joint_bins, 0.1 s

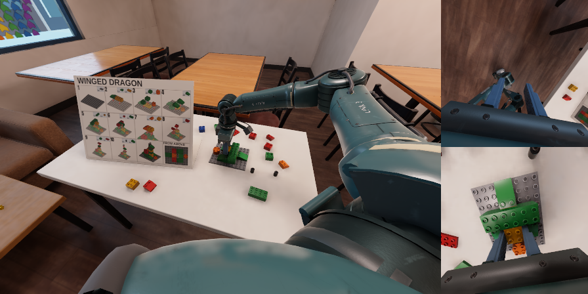R joints 93 50 -113 88 -87 70 -7, 499 -302 43, 0 0 -100, -69 72 0, 30. L joints 5 131 -2 129 -54 68 -96, 306 338 246, 0 0 -100, 82 -58 0, 40. Torso joints 313. Base. Head -30 44. Camera 99 -41 506, 63 -36 -69, -50 -87 0

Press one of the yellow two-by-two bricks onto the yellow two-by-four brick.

130 129 129 129 129 130 128 1 129 128 128 128 128 128 128 92 128 128 128 128 128 128
